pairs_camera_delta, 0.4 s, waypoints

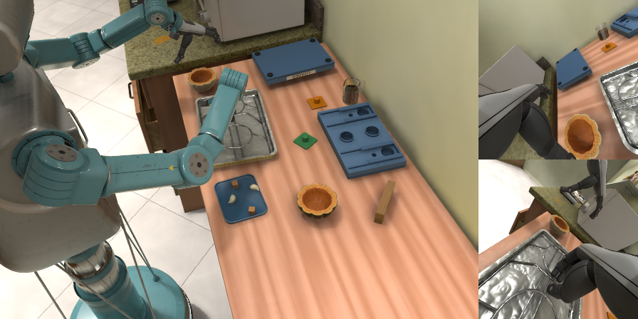R -25 -137 1384, 10 69 72, -13 -71 70, 14, tips 15 32 124, 22 62 125, 5 61 125. L -135 -349 1483, 8 68 72, -79 49 -37, 96, tips 15 35 107, 21 -129 108, 4 -129 109. Base. Camera 969, -9 -68 -72

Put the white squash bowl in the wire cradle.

R: position x=-3 y=-22 z=-23 grip=+1 thumb thumb_x=+0 thumb_y=+1 thumb_z=+0 index index_x=+0 index_y=+0 index_z=+0 middle middle_x=+0 middle_y=+0 middle_z=+0 | L: position x=+6 y=+27 z=+47 rotation rx=+0.0 ry=-0.1 rz=-0.7 thumb thumb_x=+0 thumb_y=-13 thumb_z=+11 index index_x=+0 index_y=+12 index_z=+10 middle middle_x=+0 middle_y=+12 middle_z=+10 | base forward=+0 left=+0 turn_left=+0.0
